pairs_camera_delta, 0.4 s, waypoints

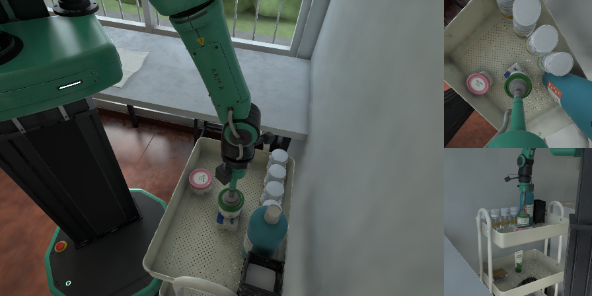R 23 135 677, -5 66 75, 67 58 -46, 0. Camera 1388, 5 -66 -75

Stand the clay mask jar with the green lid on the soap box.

position x=+0 y=+7 z=+6 rotation rx=-0.2 ry=+0.1 rz=+0.0
